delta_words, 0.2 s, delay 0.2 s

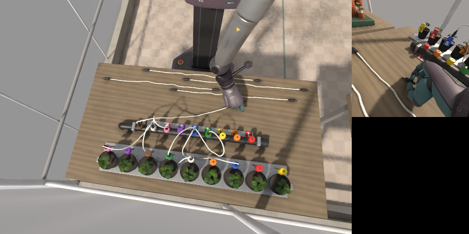R 236 893 356, 36 93 8, 22 0 -98, 0, tips 18 37 105, 18 57 107, 7 45 62, -10 42 56, -22 42 51. Base. Camera 909, -7 95 32, 100 7 0

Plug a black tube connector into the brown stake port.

R left 61 up 51 near 13 tipnear 7 ccw 4 tipleft 10 open 1t501512493i503486492m500500499r499502499l500500500
